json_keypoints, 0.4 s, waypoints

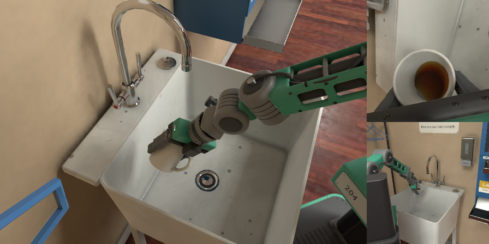R 538 -329 321, 49 -33 -80, -79 22 -58, 77. Camera 636 95 990, -21 -59 -78, -94 35 -1
{"arm": {"points": [479.1, -288.5, 417.2, 576.6, -339.3, 348.9, 500.2, -317.9, 292.9]}}

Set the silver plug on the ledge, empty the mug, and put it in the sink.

{"arm": {"points": [469.6, -290.6, 407.8, 558.5, -354.5, 342.0, 504.3, -313.2, 286.9]}}
